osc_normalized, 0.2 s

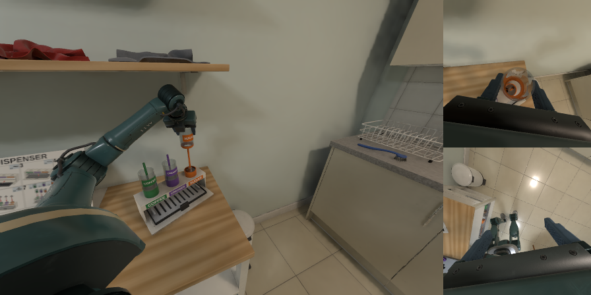R 404 -255 497, 0 0 -100, 0 -100 0, 110. L 513 514 329, 52 37 -77, 59 -81 1, 57. Base. Head 34 27. Camera 105 51 555, 74 50 -45, 56 -83 0

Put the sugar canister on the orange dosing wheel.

[0.000, 0.000, 0.000, 0.000, 0.000, 0.000, -1.00, 0.000, 0.011, -0.227, 0.007, -0.012, 0.002, 0.05, 0.000, 0.000, 0.000, 0.000, 0.000]
